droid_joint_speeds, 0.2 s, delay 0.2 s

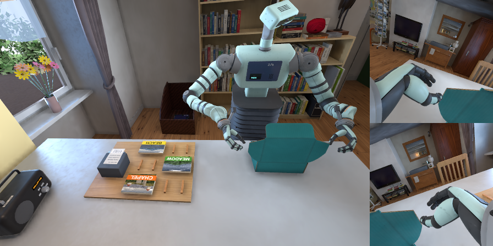R joints 37 51 -36 106 33 -38 121, 593 -141 927, 36 83 -44, 92 -40 0, 28, tips 13 19 105, 18 59 105, 4 60 105. L joints 16 35 -1 112 51 -53 90, 566 249 929, 48 -76 -44, -84 -54 0, 28, tips 13 -19 104, 18 -60 105, 4 -60 105. Torso joints 226. Base. Camera 1234 -242 1494, -80 -20 -57, -18 98 -8

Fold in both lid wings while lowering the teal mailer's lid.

[0.01, -0.01, -0.01, -0.02, 0.00, 0.01, -0.01, 0.66, 0.000, 0.000, 0.000, 0.000, 0.000, 0.000, 0.000, 0.000, 0.000, 0.00, 0.00, 0.00, -0.01, 0.00, 0.01, -0.01, 0.65, 0.000, 0.000, 0.000, 0.000, 0.000, 0.000, 0.000, 0.000, 0.000, 0.000, 0.000, 0.000, 0.00]
